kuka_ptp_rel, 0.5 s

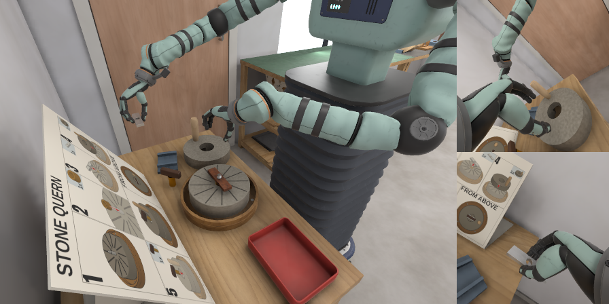R joints 41 48 -47 71 71 -40 42, 592 -276 923, 6 32 -95, 100 -1 6, 17, tips 14 22 104, 18 52 105, 4 51 105. L joints 32 15 -50 89 62 -49 -5, 406 -97 913, 9 -30 -95, -35 88 -32, 52, tips 13 -7 104, 17 -71 106, 3 -71 106. Torso joints 372. Base. Camera 681 425 1262, -42 -70 -58, -86 51 1

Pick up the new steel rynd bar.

R: PTP_REL {A1 0.11, A2 0.00, A3 0.00, A4 0.06, A5 -0.03, A6 -0.17, A7 0.18}
R: GRIP(2.2)
L: PTP_REL {A1 -5.37, A2 -2.34, A3 5.26, A4 8.58, A5 -17.31, A6 -10.36, A7 29.69}
L: GRIP(44.3)
L: SET_thumb({thumb_x 0.1, thumb_y -0.1, thumb_z 0.1})
L: SET_index({index_x 0.0, index_y 0.4, index_z 0.1})
L: SET_middle({middle_x 0.0, middle_y 1.4, middle_z 0.0})
SET_torso({t1 -0.8})
